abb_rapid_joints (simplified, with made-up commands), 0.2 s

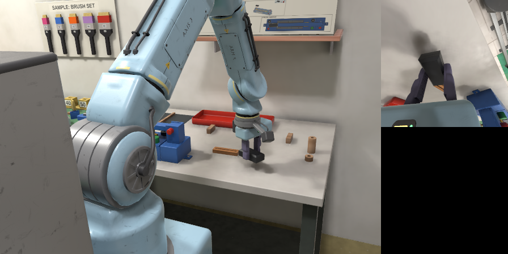R joints 6 43 -3 110 -4 31 -81, 542 -68 45, 0 -1 -100, -88 47 -1, 32. Torso joints 528. Base. Camera -285 -308 454, 84 42 -35, 43 -90 -5
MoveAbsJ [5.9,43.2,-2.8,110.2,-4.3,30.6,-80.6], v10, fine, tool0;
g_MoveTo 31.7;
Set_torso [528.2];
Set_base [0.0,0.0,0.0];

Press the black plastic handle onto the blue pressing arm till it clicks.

MoveAbsJ [3.0,38.3,-2.5,110.5,-6.1,36.2,-80.2], v300, fine, tool0;
g_MoveTo 23.8;
Set_base [0.0,-0.1,0.0];
